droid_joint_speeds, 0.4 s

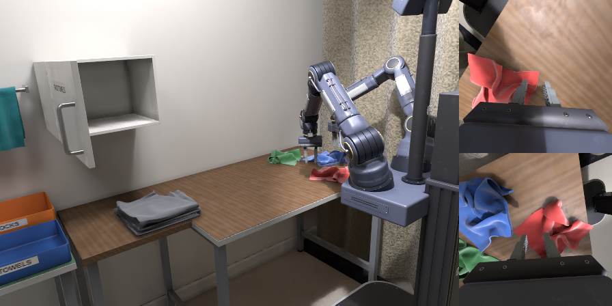R joints 12 40 22 93 -40 61 -44, 494 -201 146, -5 -1 -100, -96 28 4, 34. L joints -27 51 -7 90 -15 48 -18, 478 18 113, -3 -3 -100, 78 62 -4, 34. Torso joints 537. Base. Camera -675 1281 665, 80 -54 -28, -57 -82 -6

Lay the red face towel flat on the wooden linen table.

[-0.01, 0.26, 0.05, -0.23, -0.15, 0.04, -0.52, 0.69, 0.02, 0.07, 0.02, -0.06, 0.01, 0.00, -0.01, 0.69, 0.000, 0.000, 0.000, 0.000]
